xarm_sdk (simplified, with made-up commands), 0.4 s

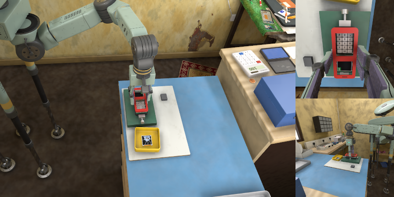R 710 -191 78, 0 0 -100, -97 -23 0, 48. Camera 738 -823 853, 0 63 -78, 99 9 7
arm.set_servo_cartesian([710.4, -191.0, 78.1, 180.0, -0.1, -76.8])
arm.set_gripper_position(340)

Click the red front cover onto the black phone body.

arm.set_servo_cartesian([710.5, -191.0, 71.5, 179.9, -0.1, -77.3])
arm.set_gripper_position(258)
